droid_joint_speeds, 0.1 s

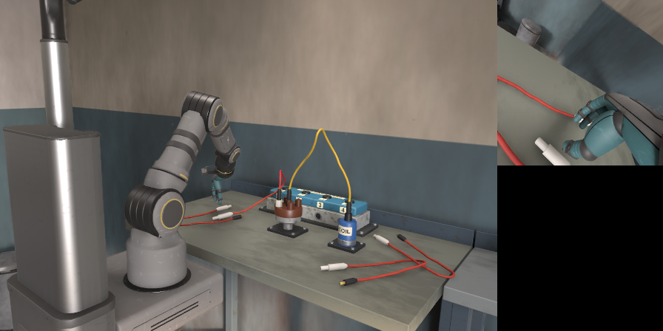R joints -3 32 23 94 18 26 -52, 519 253 65, 3 -2 -100, 54 84 0, 29, tips 12 18 104, 18 60 105, 3 60 105. Torso joints 518. Base. Camera -480 -706 463, 76 62 -19, 64 -77 1

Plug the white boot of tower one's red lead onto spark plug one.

[0.12, -0.11, -0.01, 0.19, 0.06, -0.10, 0.00, 0.63, 0.000, 0.000, 0.000, 0.000, 0.000, 0.000, 0.000, 0.000, 0.000, 0.000, 0.000, 0.000, 0.00]
